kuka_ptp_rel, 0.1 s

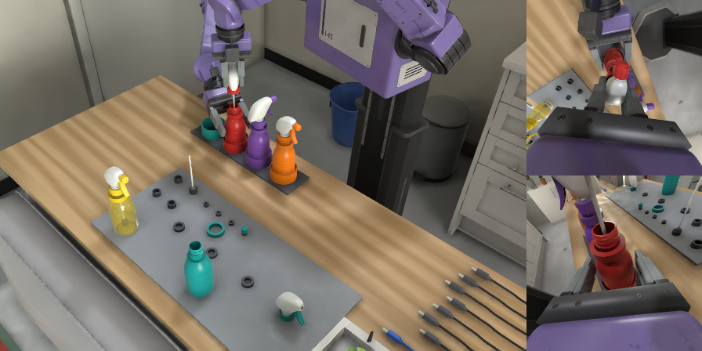R joints 56 71 89 118 142 32 -106, 407 -100 76, 14 92 -37, 99 -15 0, 70. L joints 143 -14 50 87 -3 -72 142, 408 -103 220, -1 2 -100, -88 48 2, 29. Torso joints 809. Base. Camera 1028 889 945, -44 -60 -67, -81 58 0

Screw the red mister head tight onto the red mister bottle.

R: PTP_REL {A1 0.03, A2 0.05, A3 0.03, A4 0.03, A5 0.04, A6 0.05, A7 -0.03}
R: GRIP(67.4)
L: PTP_REL {A1 -1.27, A2 0.11, A3 0.32, A4 0.07, A5 -1.80, A6 0.48, A7 0.94}
L: GRIP(19.0)
